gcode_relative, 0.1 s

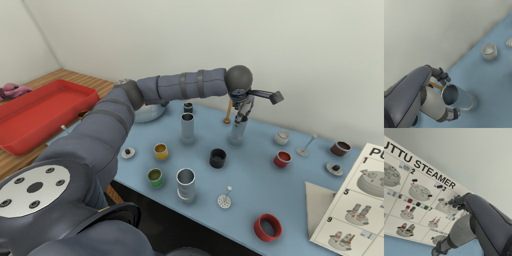R 451 -401 239, 0 0 -100, 100 0 0, 96, tips 15 -12 123, 21 106 124, 4 106 125, -13 107 122, -28 104 102. L 591 149 141, -1 0 -100, -100 -1 1, 62, tips 15 -9 124, 24 -86 126, 7 -86 125, -10 -40 66, -21 -39 60. Base. Head 35 45. Camera 117 47 534, 58 41 -71, 57 -82 0

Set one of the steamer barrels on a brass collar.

T2 G91 G1 X0.1 Y-0.2 Z-2.8 A0.0 B0.0 C0.0 S64.1
